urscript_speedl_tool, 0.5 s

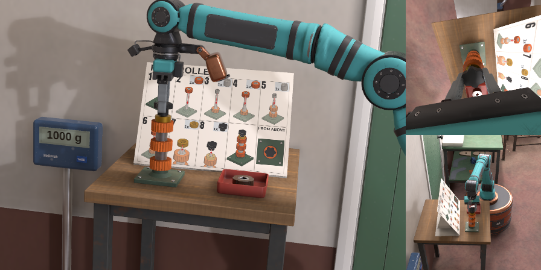R -79 335 1611, 0 100 0, 7 0 100, 42. Base. Camera 528, 2 24 97, 100 -6 0

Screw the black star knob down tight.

speedl(in_tool([0.000, -0.001, 0.001, 0.00, 0.00, 0.00]), a=5)
rq_move(116)
set_base([0.000, 0.000, 0.000])
